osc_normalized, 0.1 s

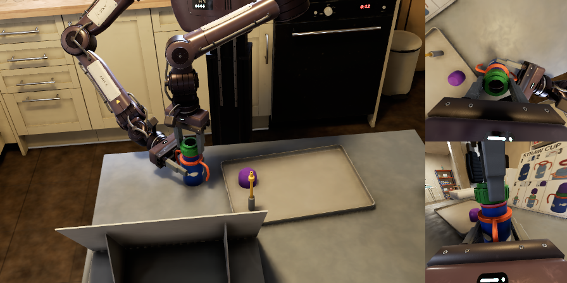R 507 -15 59, 50 86 -9, 87 -50 0, 61. L 507 -13 133, 0 0 -100, -31 -95 -1, 56. Base. Camera 1483 274 974, -75 -17 -63, -18 98 -5

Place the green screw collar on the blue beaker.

[0.000, 0.000, 0.000, 0.000, 0.000, 0.000, 0.08, 0.005, -0.002, -0.007, 0.007, -0.014, -0.070, 0.16, 0.000, 0.000, 0.000]
